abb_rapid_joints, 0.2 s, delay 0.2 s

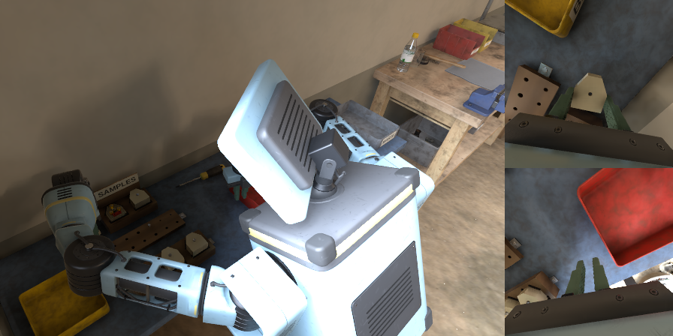R joints 122 21 -90 110 94 -90 107, 422 -35 98, 0 0 -100, -30 -95 0, 15. L joints 123 44 -104 62 -82 82 -54, 626 402 47, -1 0 -100, 94 33 -1, 53. Torso joints 391. Base. Camera -166 515 973, 52 -52 -68, -66 -75 7
T_ROB_R: MoveAbsJ [122.0,21.0,-89.9,110.1,94.2,-89.9,106.8], vmax, fine, tool0;
T_ROB_R: g_MoveTo 15.3;
T_ROB_L: MoveAbsJ [122.7,43.8,-104.4,61.6,-81.6,82.1,-53.9], vmax, fine, tool0;
T_ROB_L: g_MoveTo 53.3;
Set_torso [390.6];
Set_base [0.0,0.0,0.0];

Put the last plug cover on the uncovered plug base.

T_ROB_L: MoveAbsJ [128.0,54.0,-102.8,82.9,-83.5,86.5,-70.5], vmax, fine, tool0;
T_ROB_L: g_MoveTo 43.4;
